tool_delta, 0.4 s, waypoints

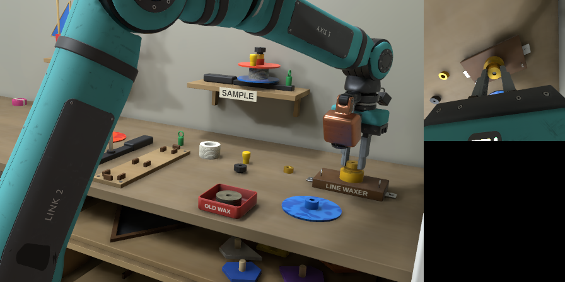R 321 308 945, 0 100 0, 78 0 -63, 26. Camera 370, 1 28 96, 100 -4 0

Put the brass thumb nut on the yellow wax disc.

R500499500500500500519
